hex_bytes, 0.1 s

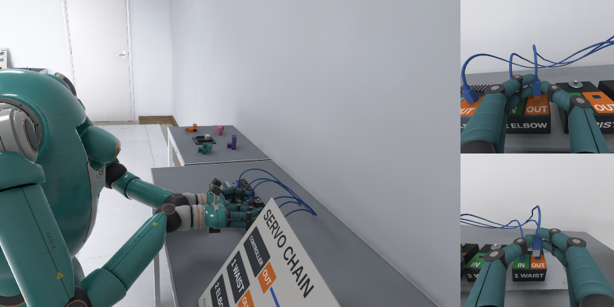R 97 443 764, 97 2 23, 23 -14 -96, 5, tips 0 -13 145, 12 7 145, -12 12 147. L 87 500 954, 94 3 34, 33 14 -93, 7, tips 0 12 144, 12 -11 146, -12 -13 146. Base. Camera 582, 2 34 94, 100 -5 0

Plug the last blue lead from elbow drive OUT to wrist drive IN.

800800800800800800FFF8008008008008008008008008007F3805805800800800FFF800800800800800800800800800800800800
